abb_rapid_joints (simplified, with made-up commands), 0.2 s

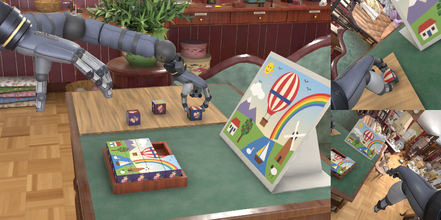R joints 77 60 -39 134 74 -92 47, 444 -195 313, 20 6 -98, 93 32 21, 96, tips 15 -12 123, 21 106 124, 4 106 125, -13 107 122, -28 104 102. L joints 80 62 -93 69 67 -47 40, 649 511 48, 0 0 -100, -93 -36 0, 41, tips 15 -18 124, 24 -74 125, 6 -74 125, -10 -40 66, -21 -39 59. Torso joints 597. Camera 670 -951 578, -8 93 -35, 100 9 2
T_ROB_R: MoveAbsJ [76.5,60.0,-39.1,134.5,74.2,-91.5,46.9], v10, fine, tool0;
T_ROB_R: g_MoveTo 96.0;
T_ROB_R: Set_thumb [15.0,-12.1,123.1];
T_ROB_R: Set_index [21.1,105.7,124.2];
T_ROB_R: Set_middle [4.0,106.3,125.3];
T_ROB_R: Set_ring [-12.5,106.7,121.6];
T_ROB_R: Set_little [-28.2,104.4,102.2];
T_ROB_L: MoveAbsJ [80.4,61.6,-92.6,68.7,66.7,-46.8,39.6], v10, fine, tool0;
T_ROB_L: g_MoveTo 40.6;
T_ROB_L: Set_thumb [15.2,-18.4,124.3];
T_ROB_L: Set_index [23.6,-73.7,125.1];
T_ROB_L: Set_middle [6.2,-74.3,125.0];
T_ROB_L: Set_ring [-10.0,-39.8,65.9];
T_ROB_L: Set_little [-21.2,-39.1,59.4];
Set_torso [596.8];

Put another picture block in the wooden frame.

T_ROB_R: Set_thumb [14.9,-12.0,123.1];
T_ROB_L: MoveAbsJ [80.4,61.6,-92.6,68.8,66.6,-46.7,39.7], v10, fine, tool0;
T_ROB_L: g_MoveTo 33.3;
T_ROB_L: Set_thumb [15.2,-22.4,124.3];
T_ROB_L: Set_index [23.6,-69.7,125.1];
T_ROB_L: Set_middle [6.2,-70.2,125.1];
T_ROB_L: Set_ring [-10.0,-39.9,66.1];
T_ROB_L: Set_little [-21.2,-39.7,58.7];
